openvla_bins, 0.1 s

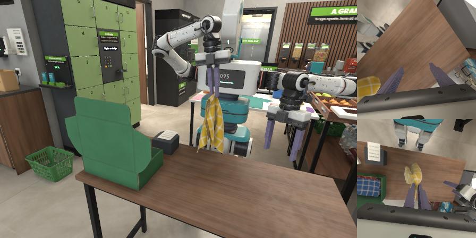R 148 -102 791, 11 95 31, 91 3 -42, 10. L 375 120 717, -4 95 31, 52 29 -80, 90. Base. Camera 558, 2 -93 -36

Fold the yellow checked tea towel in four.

128 128 128 128 128 128 10 128 128 128 128 128 128 179 128 128 128
